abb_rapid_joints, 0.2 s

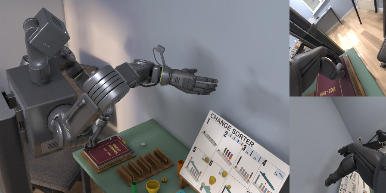R joints -6 142 24 134 -127 76 12, 509 -284 1395, 96 9 -27, 11 -99 5, 81, tips 13 -10 103, 18 89 104, 3 90 105, -11 90 102, -24 88 86. L joints 62 51 -115 90 -77 65 48, 296 272 786, 0 1 -100, 96 28 0, 25, tips 13 -21 104, 20 -58 105, 5 -58 105, -8 -34 55, -18 -33 49. Torso joints 829. Base. Camera -261 -1368 2208, 38 74 -56, 89 -46 -2
T_ROB_R: MoveAbsJ [-6.4,141.8,24.4,133.7,-126.7,76.1,11.9], vmax, fine, tool0;
T_ROB_R: g_MoveTo 80.6;
T_ROB_R: Set_thumb [12.5,-10.4,103.3];
T_ROB_R: Set_index [17.8,89.0,104.3];
T_ROB_R: Set_middle [3.3,89.6,105.3];
T_ROB_R: Set_ring [-10.6,89.9,102.2];
T_ROB_R: Set_little [-23.6,87.8,85.8];
T_ROB_L: MoveAbsJ [61.9,50.9,-115.1,90.4,-76.9,65.1,48.0], vmax, fine, tool0;
T_ROB_L: g_MoveTo 24.9;
T_ROB_L: Set_thumb [13.3,-20.5,104.1];
T_ROB_L: Set_index [19.6,-58.0,105.0];
T_ROB_L: Set_middle [5.0,-57.9,104.7];
T_ROB_L: Set_ring [-7.9,-33.6,54.6];
T_ROB_L: Set_little [-17.9,-33.1,49.1];
Set_torso [829.2];
Set_base [0.0,0.0,0.0];

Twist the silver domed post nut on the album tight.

T_ROB_R: MoveAbsJ [-6.3,141.8,24.5,133.6,-126.4,76.0,11.7], vmax, fine, tool0;
T_ROB_L: MoveAbsJ [59.2,57.4,-112.7,91.3,-67.3,54.1,58.2], vmax, fine, tool0;
T_ROB_L: g_MoveTo 25.1;
T_ROB_L: Set_thumb [12.3,-20.5,104.1];
T_ROB_L: Set_index [19.6,-57.6,105.1];
T_ROB_L: Set_middle [5.0,-57.4,104.6];
T_ROB_L: Set_ring [-7.9,-33.7,54.7];
T_ROB_L: Set_little [-17.7,-33.2,49.6];
Set_torso [828.1];
Set_base [-0.1,0.1,0.0];
